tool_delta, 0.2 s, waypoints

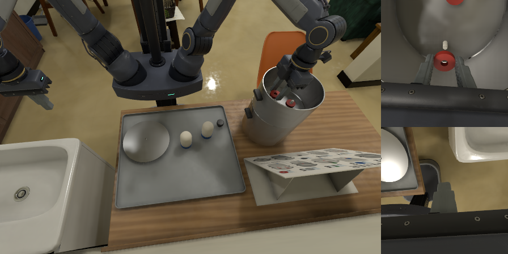R -448 444 338, 0 100 0, -99 0 -11, 0. L 317 483 428, -14 99 -3, 19 0 -98, 34. Base. Camera 735, 1 86 51, 100 -1 0

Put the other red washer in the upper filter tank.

R500500500500500500501 L504500529500500500492 B500500500
